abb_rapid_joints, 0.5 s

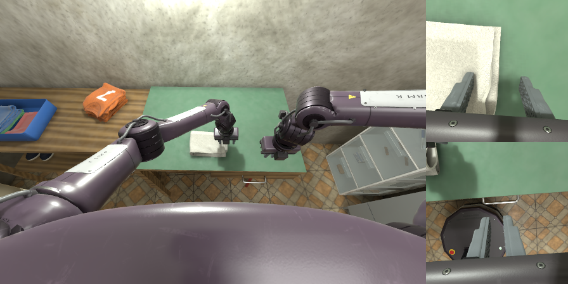R joints 106 56 -125 128 -65 -13 -21, 381 -216 212, 14 0 -99, -1 -100 0, 16. L joints 58 -5 -84 42 -59 -27 -58, 534 -74 42, 14 -11 -98, -6 -99 10, 57. Torso joints 825. Base. Head 0 60. Camera 123 -2 759, 50 0 -87, 0 -100 0
T_ROB_R: MoveAbsJ [106.2,55.6,-124.8,128.5,-64.5,-13.4,-21.1], vmax, fine, tool0;
T_ROB_R: g_MoveTo 15.6;
T_ROB_L: MoveAbsJ [58.1,-5.1,-83.8,41.6,-58.6,-26.7,-58.1], vmax, fine, tool0;
T_ROB_L: g_MoveTo 57.5;
Set_torso [824.9];
Set_base [0.0,0.0,0.0];
Set_head [-0.1,60.1];

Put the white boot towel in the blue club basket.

T_ROB_R: MoveAbsJ [106.2,55.5,-124.8,128.4,-64.5,-13.4,-21.1], vmax, fine, tool0;
T_ROB_L: MoveAbsJ [58.1,-6.1,-83.8,40.3,-58.4,-26.6,-58.4], vmax, fine, tool0;
Set_head [0.0,60.0];
